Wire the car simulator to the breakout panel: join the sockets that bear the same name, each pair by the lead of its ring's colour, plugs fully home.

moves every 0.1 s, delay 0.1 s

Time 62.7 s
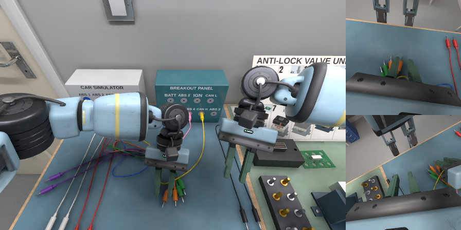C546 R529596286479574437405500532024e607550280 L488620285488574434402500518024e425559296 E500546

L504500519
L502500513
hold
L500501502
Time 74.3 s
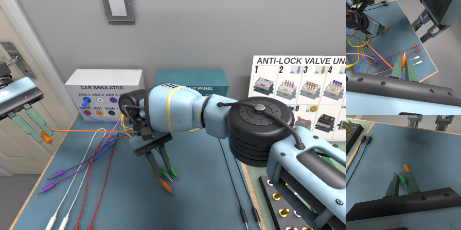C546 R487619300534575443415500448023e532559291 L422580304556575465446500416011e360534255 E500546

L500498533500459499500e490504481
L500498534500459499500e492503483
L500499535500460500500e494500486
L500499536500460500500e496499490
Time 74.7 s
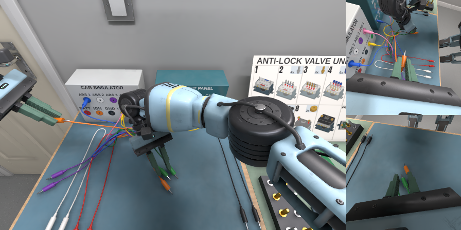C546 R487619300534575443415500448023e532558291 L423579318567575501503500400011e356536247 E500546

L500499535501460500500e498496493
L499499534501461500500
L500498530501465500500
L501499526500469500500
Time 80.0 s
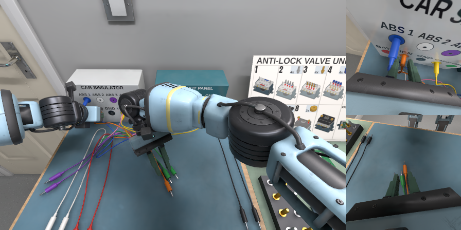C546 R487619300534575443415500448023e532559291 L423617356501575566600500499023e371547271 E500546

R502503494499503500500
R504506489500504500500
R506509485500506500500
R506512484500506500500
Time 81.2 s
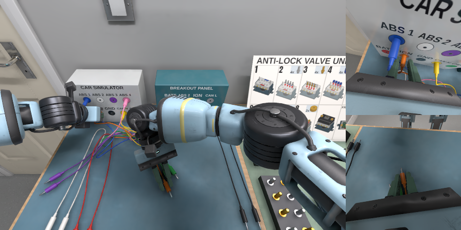C546 R489626291528574440409500458017e541563293 L423617356501575566600500499023e371547271 E500546

R497509498
R497510498500500500483
R497510498
L499501501
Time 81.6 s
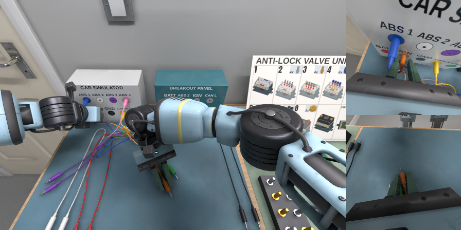C546 R488627291530574440410502457012e539564292 L423617356501575566600500499023e370547271 E500546

R498505499500501502500
hold
hold
hold
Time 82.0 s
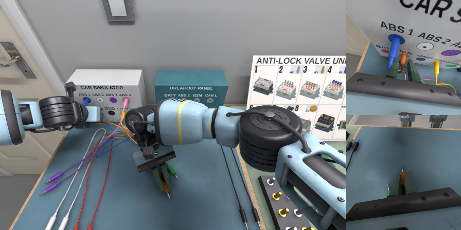C546 R488628291529574439409501458011e539564292 L423617356501575566600500499023e370547271 E500546

hold
L499501501
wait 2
R498499499
R498492498500502501500
R500478495500508501500e517485507
R503466491500515500500
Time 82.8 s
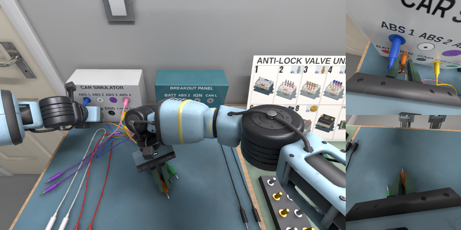C546 R488626291528574439409500459011e540564292 L423617356501575566600500499023e371547271 E500546

R506457488500524500500
R507452486500532500500
R509450489499536500500 L500501501
R511449493499538501500e564475495
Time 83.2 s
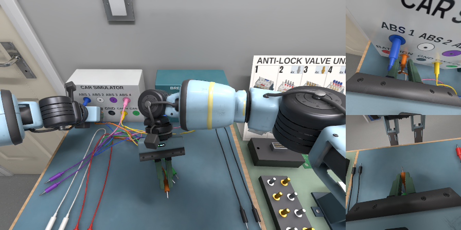C546 R490606285502575434400500498011e565552296 L423617356501575566600500499023e371547271 E500546

R513450498499539501500e564473489
R514453503499538500500e560474484
R515462509499538500500e555479480
R514471515500538500500e552481476
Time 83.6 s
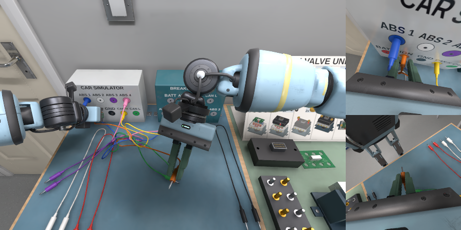C546 R496586286465574443415500552011e591541289 L423617356501575566600500499023e371547271 E500546

R515484520500538500500
R515493525500538500500
R515498529500538501500
R515500532500538500500e528489477
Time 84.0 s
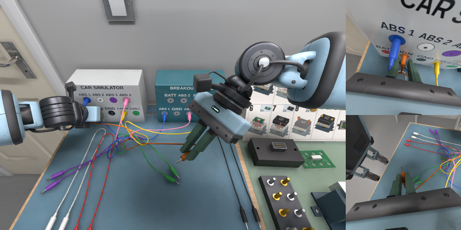C546 R502579294442574467451500587011e605538281 L423617356501575566600500499023e371547271 E500546

R515500533500538500500e522485479
R515500534500538500500e516483483
R514500533500536500500e509481487
R512502532500534500500e502477492
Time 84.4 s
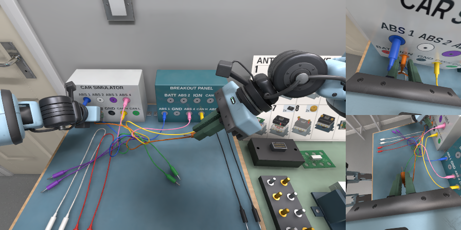C546 R509580310433574508512500599011e616530271 L423617356501575566600500499023e371547271 E500546

R510504530500533500500e496477497
R509508528500531499500e493492504
R507511527500531499500e493513511
R507517528500533500500e491527517
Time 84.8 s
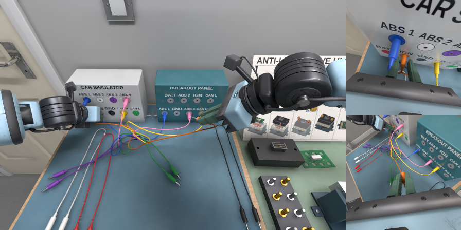C546 R513581321443574534551500586011e615525270 L423617356501575566600500499023e371547271 E500546

R506520529501536500500
R504523528501538500500
R501521527501538500500
R501523525501537500500
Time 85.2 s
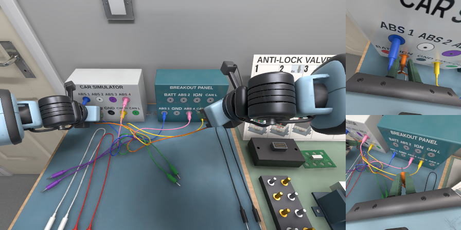C546 R515589332467574558587500550011e607534279 L423616356501575566600500499023e370547270 E500546

R501521523501533500500e460512523
R501515520500525500500
R501509519500515500500
R501506516500507500500
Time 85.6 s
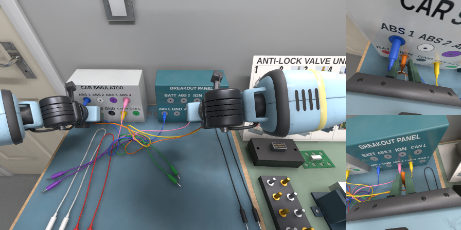C546 R516598342497574567600500505011e592540289 L423617357501575566600500499023e371547271 E500546

R501501513
R500500509
R499500505
hold
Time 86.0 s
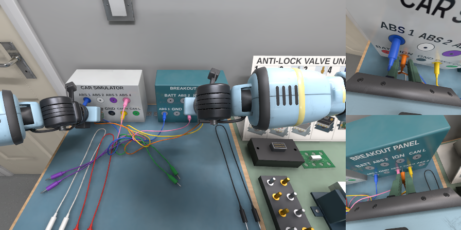C546 R516600348501574567600500498011e589542290 L423617356501575566600500499023e371547271 E500546

R500500501
hold
hold
R500499503
R500499506
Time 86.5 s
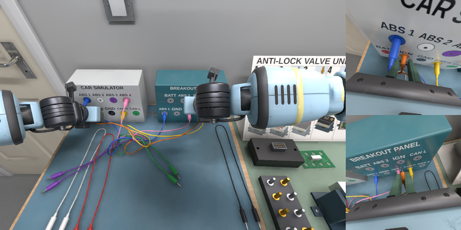C546 R516600349501574567600500498011e588542290 L423617356501575566600500499023e371547271 E500546

R500499507
R501500507
R500500508
R500500509
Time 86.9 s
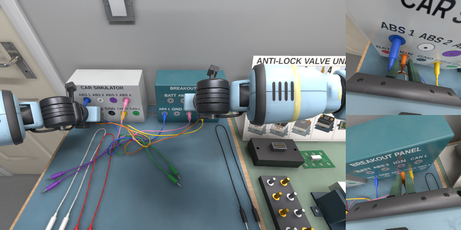C546 R516599352501574567600500499011e588542290 L423617356501575566600500499023e371547271 E500546

R500500507
hold
hold
R500500505
R500500509
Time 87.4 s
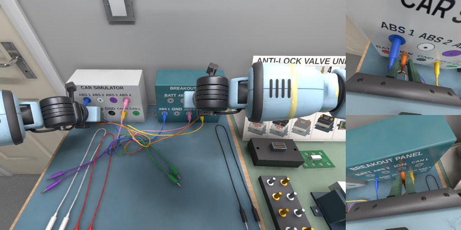C546 R516599354501574567600500499011e587542291 L423617357501575566600500499023e371547271 E500546

R501500512
R501500514e495497502
R501500517
R501501516
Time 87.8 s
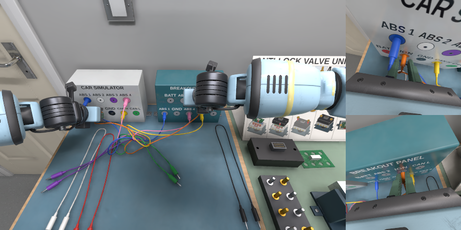C546 R516599357501575566600500499011e586541292 L423617357501575566600500499023e371547271 E500546

R501501514
hold
R501501509
R501501504
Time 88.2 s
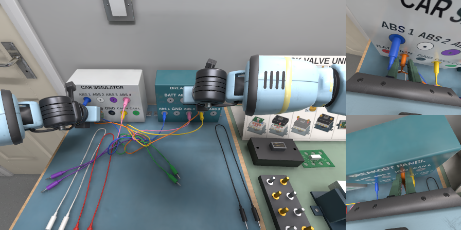C546 R516599358501576565600500499011e585541292 L423617357501575566600500499023e371547271 E500546

R501501500
R501501497
hold
R500501497
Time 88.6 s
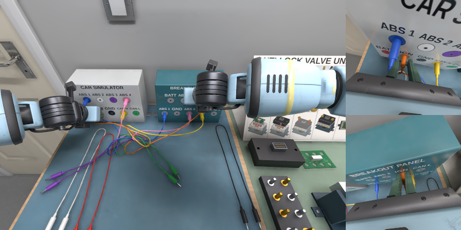C546 R516599357501574567600500499011e586541291 L423617356501575566600500499023e371547270 E500546

hold
hold
R500501499
R501501502
R501501506
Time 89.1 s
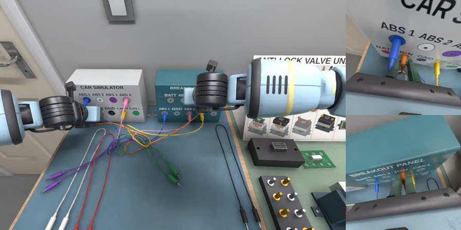C546 R516599357501574568600500499011e586542291 L423617356501575566600500499023e371547271 E500546

R501501510
R501501513
R501501515
hold
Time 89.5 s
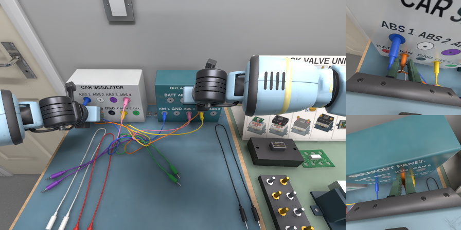C546 R516599358501576565600500499011e585542292 L423617357501575566600500499023e371547272 E500546

hold
R501501511
R501501507
R501501503
R501501500
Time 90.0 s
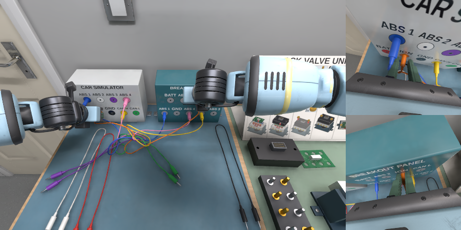C546 R516599358501575566600500499011e586542292 L423617357501575566600500499023e371547271 E500546

R500501499
hold
hold
R500501500500500500510
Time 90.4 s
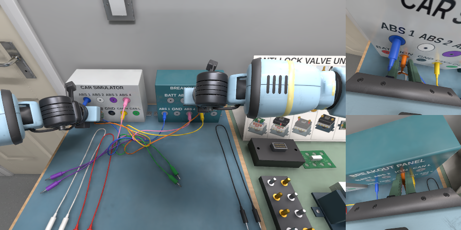C546 R516599357501574567600500499011e586542291 L423617356501575566600500499023e371547271 E500546

R500501499500500500506
hold
R500499500
hold
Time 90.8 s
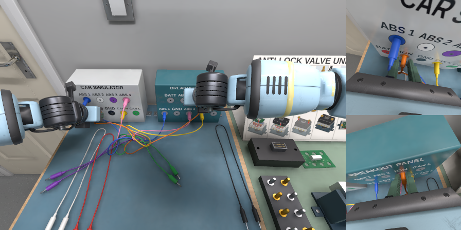C546 R516599357501574567600500499017e586542291 L423617356501575566600500499023e371547271 E500546

hold
R500500499
R500501497
R500501496
R500501495499500500500
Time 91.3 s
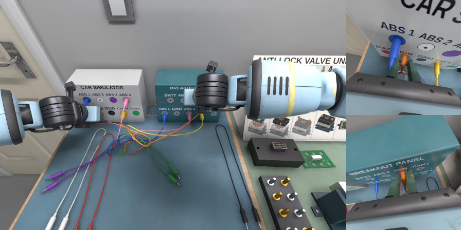C546 R516599356501574567600500499017e587542291 L423617356501575566600500499023e371547271 E500546

R500501496
hold
hold
R500500500500500499483
hold
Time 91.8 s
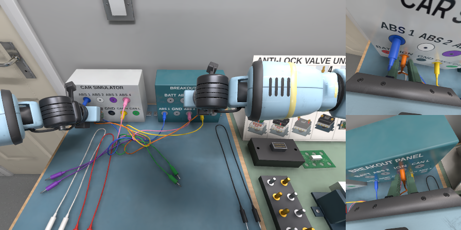C546 R516599355501574567600500499017e587542291 L423617356501575566600500499023e371547271 E500546

hold
hold
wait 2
R500500503
R500500505e499497500
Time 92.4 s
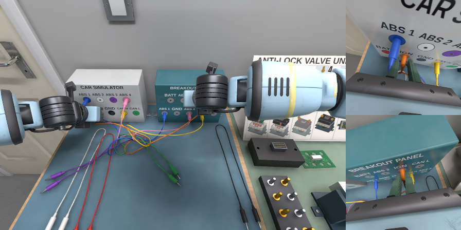C546 R516599355501575567600499499011e587542291 L423617356501575566600500499023e371547271 E500546

R500501508e497497501
R500501510
R501501512
R501501514
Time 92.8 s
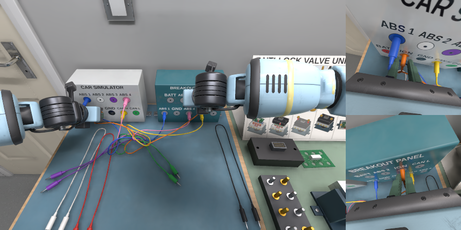C546 R516599356502576565600499499011e586541292 L423617357501575566600500499023e371547271 E500546

hold
hold
R501501510503501501500
R501501506
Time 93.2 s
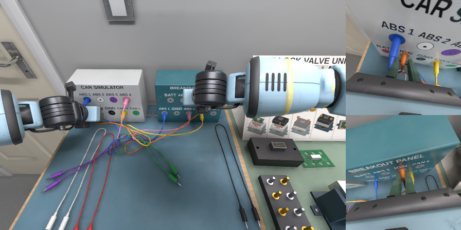C546 R516599356501576565600499499011e586541292 L423617357501575566600500499023e371547271 E500546

R501501502
R500501499
R500500498
hold
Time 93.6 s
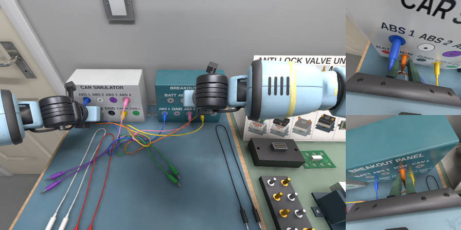C546 R516599354501575567600500498011e587542291 L423617356501575566600500499023e371547270 E500546

hold
R500500499500500500512
hold
hold
hold
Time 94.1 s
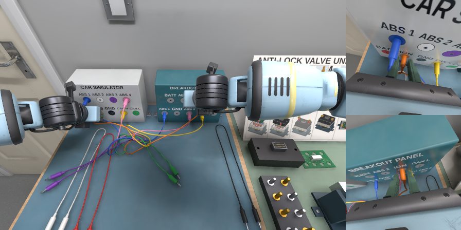C546 R516599354501575567600500498023e587542291 L423617356501575566600500499023e371547271 E500546

R500498497 L500498497
R500494490 L500494491
R500488483 L500485483
R499483477 L500476476
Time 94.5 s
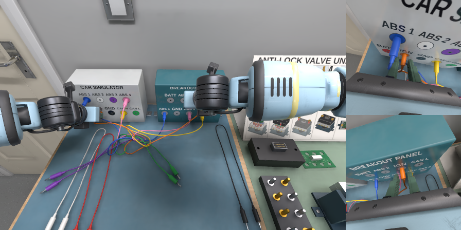C546 R516598352501574567600500498023e588541290 L423616354501575566600500499023e370547269 E500546

R499483476500497500500e509486495 L501469476500504500500
R499487481500493500500e511488494 L504466481500511500500
R500492488500485500500 L511468487500519500500
R500498493499475500500 L518475490500528500500e491486485
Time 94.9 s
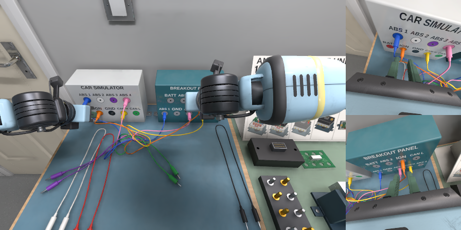C546 R516591343496574567600500506023e594536288 L425602345508575566599500488023e362541260 E500546

R500499495499468500500 L526482491500534500500
R499501491500464500500e531498480 L532491489500536500500
R498499488500464500500 L536497486501535500500
R498500486500467500500e520492484 L535500483501532500500
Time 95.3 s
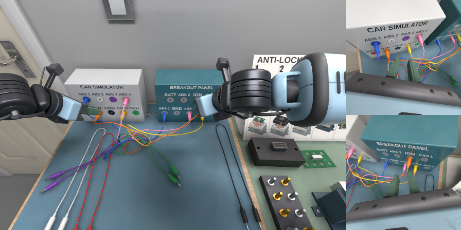C546 R515591340470575559589500546023e604536281 L434595340535575556585499447023e361537257 E500546

R499502485499469500500e516493487 L533503481500529501500
R498499484500470500500e513495489 L532499480500528500500
R498499483500472500500e510501492 L531500478500527500500
R498500481500472500500e505504496 L530500477501527500500
